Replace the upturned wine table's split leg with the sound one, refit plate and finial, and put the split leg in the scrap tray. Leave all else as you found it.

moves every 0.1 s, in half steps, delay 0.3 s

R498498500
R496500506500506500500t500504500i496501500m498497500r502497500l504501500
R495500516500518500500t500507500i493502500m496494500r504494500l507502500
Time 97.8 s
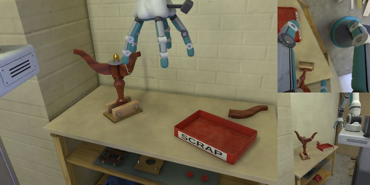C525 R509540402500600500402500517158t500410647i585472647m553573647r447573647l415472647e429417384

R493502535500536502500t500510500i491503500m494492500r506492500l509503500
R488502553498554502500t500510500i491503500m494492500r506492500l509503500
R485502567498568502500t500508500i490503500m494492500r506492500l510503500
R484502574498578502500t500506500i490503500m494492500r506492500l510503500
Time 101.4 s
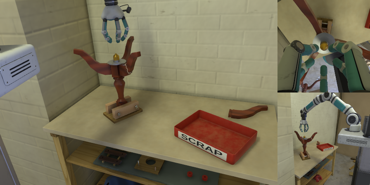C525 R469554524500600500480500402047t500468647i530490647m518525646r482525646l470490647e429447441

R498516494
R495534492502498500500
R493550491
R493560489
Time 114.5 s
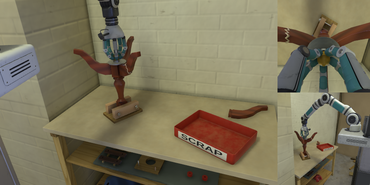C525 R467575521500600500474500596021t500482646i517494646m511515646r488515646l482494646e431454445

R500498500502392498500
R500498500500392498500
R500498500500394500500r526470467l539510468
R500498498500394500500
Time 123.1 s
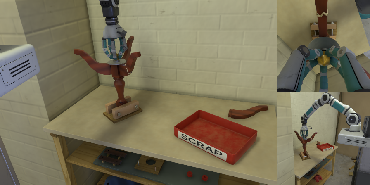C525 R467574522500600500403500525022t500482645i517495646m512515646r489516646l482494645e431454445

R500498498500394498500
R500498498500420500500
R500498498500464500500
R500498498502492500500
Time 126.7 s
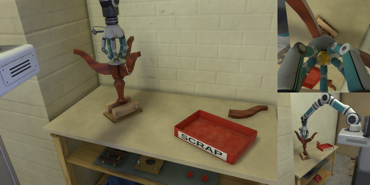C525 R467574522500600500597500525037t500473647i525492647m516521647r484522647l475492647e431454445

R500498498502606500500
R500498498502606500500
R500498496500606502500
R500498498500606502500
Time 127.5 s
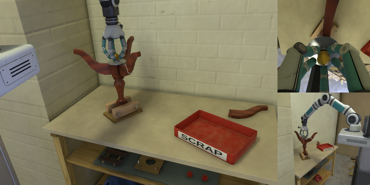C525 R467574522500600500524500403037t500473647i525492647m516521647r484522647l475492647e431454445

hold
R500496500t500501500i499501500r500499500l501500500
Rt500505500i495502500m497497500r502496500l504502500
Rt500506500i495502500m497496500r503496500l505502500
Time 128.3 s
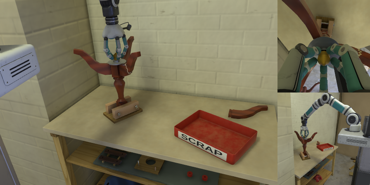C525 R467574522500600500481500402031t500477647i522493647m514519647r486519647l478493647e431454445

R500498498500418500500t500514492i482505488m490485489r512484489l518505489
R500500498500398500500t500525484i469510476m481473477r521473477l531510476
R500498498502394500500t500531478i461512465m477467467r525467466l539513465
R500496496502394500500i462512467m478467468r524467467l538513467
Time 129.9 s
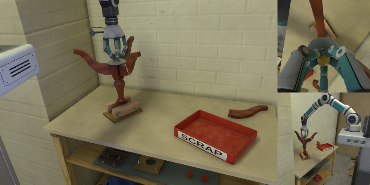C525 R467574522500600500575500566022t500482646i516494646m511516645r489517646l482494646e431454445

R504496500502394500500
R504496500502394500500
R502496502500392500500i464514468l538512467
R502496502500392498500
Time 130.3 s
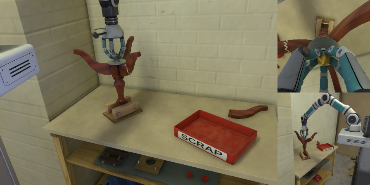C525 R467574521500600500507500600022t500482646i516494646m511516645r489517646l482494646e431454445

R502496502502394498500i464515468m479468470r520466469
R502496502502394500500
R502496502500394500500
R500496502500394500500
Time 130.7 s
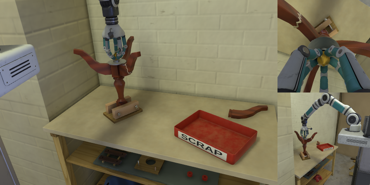C525 R467574521500600500434500575022t500482646i516494646m511516646r489517646l482495646e431454445

R500496500502394500500
R500496500502394500500
R500496500500394500500
R500496500500394500500
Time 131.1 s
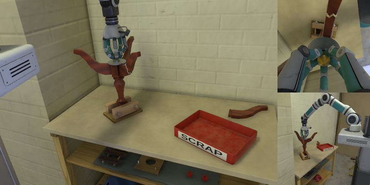C525 R467574521500600500400500506022t500482646i516494646m511516646r489517646l482495646e431454445

R500496500500420500500r520465468
R498496498500462500500
hold
hold
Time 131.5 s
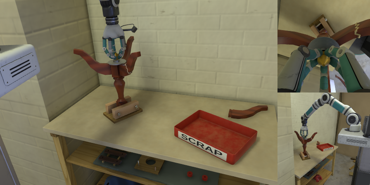C525 R467574522500600500425500434022t500482646i516494646m511516646r489517646l482495646e431454445

Rt500521487i473511480m484475481r516474480l529509479
R500496498502502500500t500506497i491504496m495492496r505491496l510503496
Rt500499500i500501500m500500501r500500501l500500501
R500498498500502500500i500500499m500500499r500500499l500500499
Rt500500499i500500499m500500499r500500499l500500499
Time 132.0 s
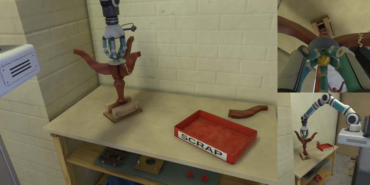C525 R467574522500600500437500422023t500482646i516494646m511516646r488517646l482494646e431454445

R500500498500508500500t500500499i500500499m500500499r500500499l500500499
R498498498500544500500t500497499i502500499m501502499r498502499l498499499
R498498498500584500500t500494500i506498500m503504500r496503500l495498500
R500498498500604500500i507499500m503505500r496503500l495498500
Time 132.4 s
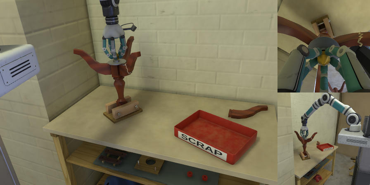C525 R467574522500600500436500423027t500479646i519493647m512518646r488519647l480494647e431453445

R500498498500606500500i506499500m502503501
R500498498500606500500i502500500m501500500r500500501
R500498498500606500500m500499500r501499500
R500498496500606500500r501499500
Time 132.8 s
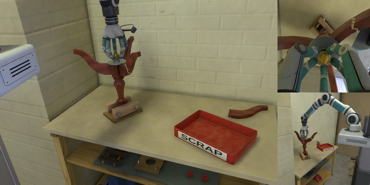C525 R467574522500600500407500464036t500474646i523492646m515521646r485522646l476493646e431453445

R500498496500606500500
R500498498500606500500
R500498498500606502500
R500498498502606502500
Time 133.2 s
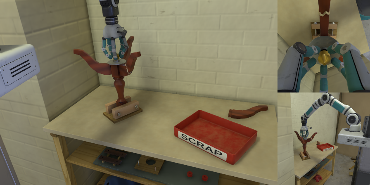C525 R467574522500600500409500541037t500473646i526492646m516521646r484522647l474492646e431453445

R502498498502608500500
R500498498500608500500
R500498498500606500500
R500498498500590500500
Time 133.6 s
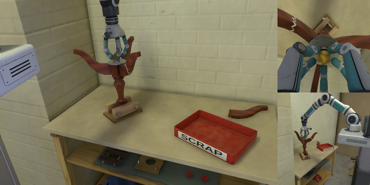C525 R467574522500600501464499593037t500473646i526492646m515521646r484522647l474492646e431453445

R500498498500550500500
hold
hold
R500498496r501499500l501500500
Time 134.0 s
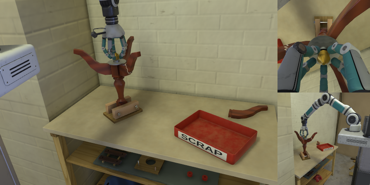C525 R467574522501600500538499593037t500473646i526492646m515521646r484522647l474492646e431453445

R500498494t500504500i496501500m498497500r503496500l504501500
Rr503496500l505501500
R500496498500498500500t500504500i496501500m498497500r503496500l505501500
Rt500504500i496501500m497497500r503495500l505501500
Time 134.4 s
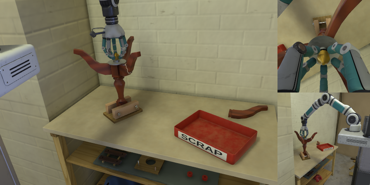C525 R467574522501600500544500590037t500473646i526492646m515521646r485521647l475492646e431453445

Rt500504500i496502500m497496500r503496500l505502500
R500494496500498500500t500500501i496502500r503495500l503501500
R500490496500490500500t500505497i492503496m495493496r505492495l508503495
R500492498500456500500t500517490i477507485m486480485r515479483l524508484
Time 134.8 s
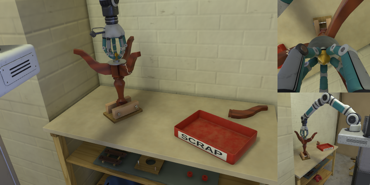C525 R467573522501600500543500590028t500478646i521493646m513518646r488517647l480493647e431453445

R500492498500418500500t500527482i464511471m478469471r523469469l535512471
R500490498500398500500t500528480i462511467m477467467r524467465l537514467
R500490496500394500500t500527481i463511468r524468466l536514468
R500488496500392500500i463510469m478467468l536515469
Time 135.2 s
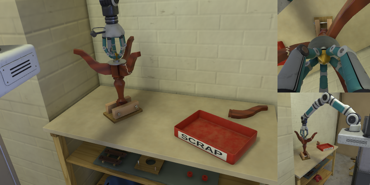C525 R467573522500600500530500595024t500480646i520494646m512517647r489515647l482493646e431453445

R500488496500392500500
R500488496500394500500l535515469
R500488496500394500500
R500488496500392500500
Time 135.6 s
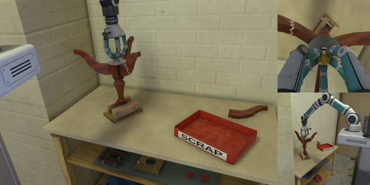C525 R467573522500600500455500589022t500481645i519495646m511517646r489514646l483493645e431453445

R500488496500392498500
R500490496500394498500
R500490496500394498500
R502490496500394500500t500526482m479467469l535516470
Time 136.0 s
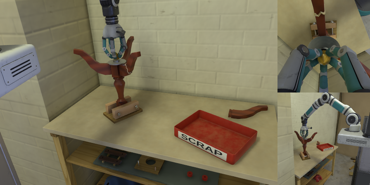C525 R467573522500600500405499531022t500481645i519495646m511517646r489514646l483493645e431453444

R502496496500392500500
R502500496500410500500
R502500496500450500500m479466468
hold
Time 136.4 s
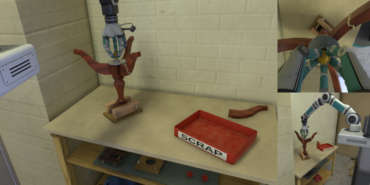C525 R467572522500600501411500454022t500482645i519495646m511517646r490515646l483494645e431452444

hold
R502484496
R500468494
R493462483500504498500
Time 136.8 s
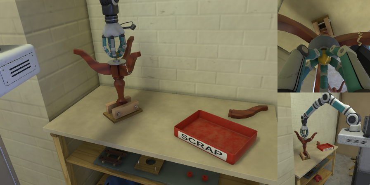C525 R467572522500600501438500421022t500482645i519494646m511517646r490515646l483494645e431452444

R481468467500506498500
R465492443500506498500m479466468l534515471
R450520422
R441548414
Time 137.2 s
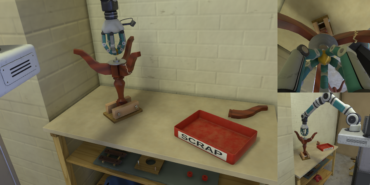C525 R467567520500600501437501422022t500482645i519494646m511517646r491515646l483495645e430449442

R440564421500498502500
R440580432500494502500i462512468m478467467r520466467l533513472
R440588447498492500500
R437594461498492500500
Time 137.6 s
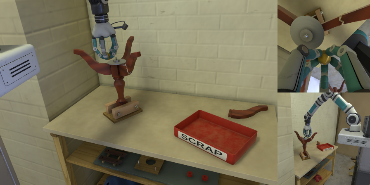C525 R457571506501600501435502424022t500482645i519493646m512516646r492515646l484495645e425440436

R434596471498494502500
R434598479500494502500
R435598485500494500500
R437600489500496500500
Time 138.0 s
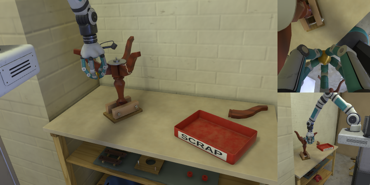C525 R444590494501600500439501421022t500482645i519493646m512516646r492515646l484495645e423443440

R437600491500496500500
R439602493500496500500
R443602494502494500500
R453600494
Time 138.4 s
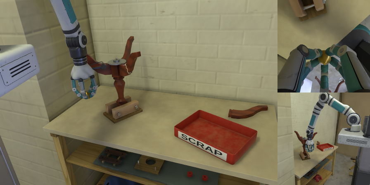C525 R429612491500600499442500418022t500482645i519493646m512516646r492515646l484495645e419456451

R465592495502498502500t501526483i463513468r519466468l533512473
R484578495
R496562498
R502542498
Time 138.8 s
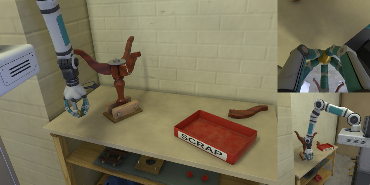C525 R417634490501600499445500416022t500482645i519493646m512516646r492515646l484495645e412474461

R502526498
R502510498
hold
R500498498
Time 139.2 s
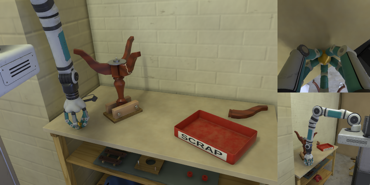C525 R415649490500600500446500416021t500481645i519494646m512516646r491515646l484495645e411487464

hold
Rt501520487i470511477m482473477r516473477l526510481
R502498498t500507496i488504494m493490494r506489494l510504495
Rt500499500i500500501m500500501r500500501l501500500
Ri501500500m500501500r500501500l500500499
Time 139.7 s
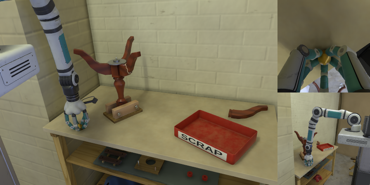C525 R415650490500600500445500416021t500481645i519494646m512516646r491515646l484495645e411489464

Rl500501499
Rt500500499i500500499m500500499r500500499l500501499
R502496498t500498499i502499499m501501499r499502499l498500499
R502482498t500493500i506498499m504505499r494507499l492498500
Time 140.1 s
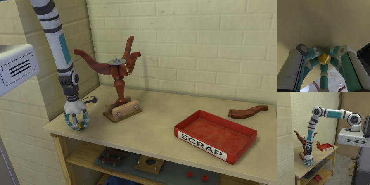C525 R415650490500600500445500416026t500479646i521493647m513518647r490516647l482493646e411489464

R502466500t500488501i509497500m506508500r491510500l487496501
R500454500t500492501m504506500r493507500l491497501
R500448498i504499501m502503501
R496430502500506500500r499501501
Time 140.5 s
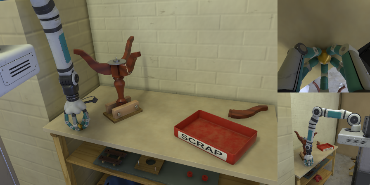C525 R415649490500600500445500416031t500476645i524492646m514520646r488519646l479493645e411488464

R494412506500514500500
R491394509500520500500i499500500
R491384511500526500500
R491382511500528502500
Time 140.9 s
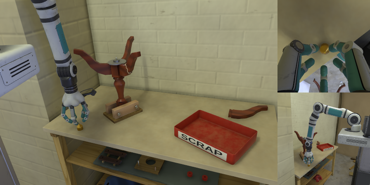C525 R415638491500600500444500417047t500468646i531490647m518525646r482526646l470490646e411477462

R491382511502528502500
R493382513502528502500
R495380512502528502500
R497382512502530502500
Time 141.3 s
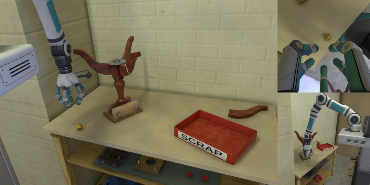C525 R412614493500600501430501428048t500468646i530490647m518525647r482526647l470490646e408457454

R501382514502532502500
R507382515502534502500
R513382517502534502500
R526384518502538502500
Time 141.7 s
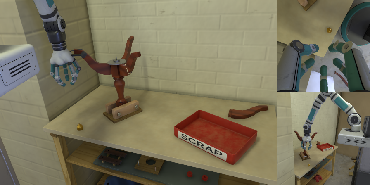C525 R411588496499600504416502445048t500468646i530490647m518525647r482526647l470490646e406439440

R538392523500542502500
R560414529498548502500
R583442538498554502500
R601478540498558502500
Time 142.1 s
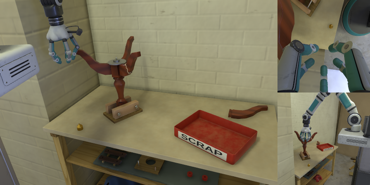C525 R413563500500600506405501469048t500468646i530490647m518525647r482526647l470490646e405427426

R609508540496556502500
R609526540496554502500
R607536538496552500500
R603544534498548500500
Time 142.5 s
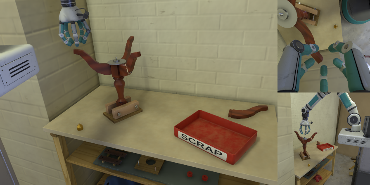C525 R430550508500600505400500508048t500468646i530490647m518525647r482526647l470490646e411427425

R599552532498546500500
R584556527498540500500
R568560521500532498500
R537556511500518498500
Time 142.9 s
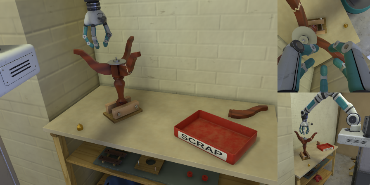C525 R453558517500600502411499545048t500468646i530490647m518525647r482526647l470490646e422439436

R510550501
R500538498
R498526496
R500512498
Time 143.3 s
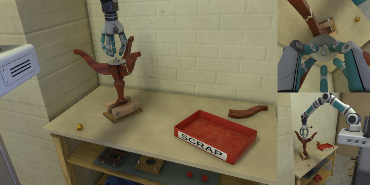C525 R467571522499600500424500565048t500468646i530490647m518525647r482526647l470490646e431452444

hold
hold
hold
Rt500502501i497501500m498497500r502496500l502501501
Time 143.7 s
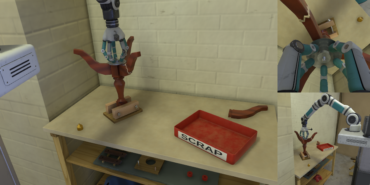C525 R467577522500600500424500565048t500468646i530490647m518525647r482526647l470490646e432455446

R500496498t500504501i495502500m497496500r503495500l504501501
Rt500504500m497496500r503495499
R500496498t500506500i495502500m497496500r504495500l506502500
Rt500506500i495502500m497496500r503495500l506502500
Rt500505500i495501500m497496500r503496500l506502499
Rt500505500i495501500m497496500r504495500l506502500
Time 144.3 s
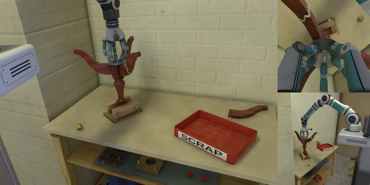C525 R467577522500600500424500565040t500471647i526492647m516522647r484522647l473491647e432455446

Rt500505500i495502500m499499500r504495500l506502500
Rt500505500i499500500r501499500l501500500
Rt500506496i490503494m493491494r506492494l510504494
Rt500512492i481506488m487482488r512483487l519506488
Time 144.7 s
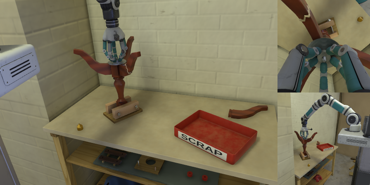C525 R467577522500600500424500565028t500478647i521493647m513518647r487517647l479493647e432455446

Rt500517489i474508483m483477483r516477482l525509483
Rt500511494i483506490m489485490r511484489l517506490
R500502496i482506489m488485489r511485489l518507489
R500498496t500510494i481507488m488484488r512484488l519508488
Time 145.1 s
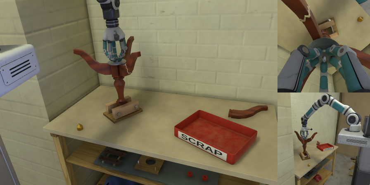C525 R467576522500600500424500565020t500482645i517494645m512515645r490514646l484494645e432455446

R500492496t500511493i480507487m487483487r512483487l520508487
R500484496t500512493i479507486r513483486l521508486
R500478498i478508486m486482486r513482486
R500476498
R500476498
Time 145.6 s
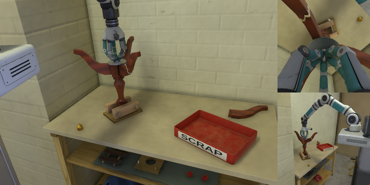C525 R467576522500600500424500565017t500484644i517494645m511514645r490513645l484493645e431455446

R500472498
R500466496
R495458488
R486456477500504500500
